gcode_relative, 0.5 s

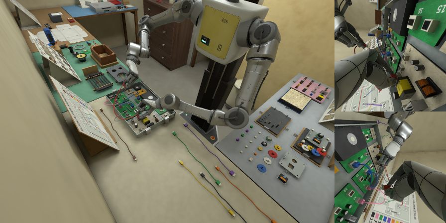R 583 -225 150, 74 4 -67, 0 100 6, 3, tips 16 36 134, 18 61 135, 7 49 68, -11 46 60. L 603 -51 43, 74 -7 -67, 4 100 -7, 2, tips 16 -36 134, 18 -62 136, 7 -47 76, -11 -44 67. Base. Camera 896 491 760, -47 -48 -74, -77 63 7

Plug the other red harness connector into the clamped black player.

T1 G91 G1 X0.0 Y0.0 Z0.0 A0.0 B0.0 C0.0 S0.0
T2 G91 G1 X-0.3 Y0.0 Z-0.2 A0.0 B0.0 C0.0 S0.0
T2 M100 (thumb) -1.7 14.2 8.7
T2 M100 (index) -2.5 -13.3 9.7
T2 M100 (middle) -0.2 -0.2 -4.4
T2 M100 (ring) 0.0 -1.1 -4.9
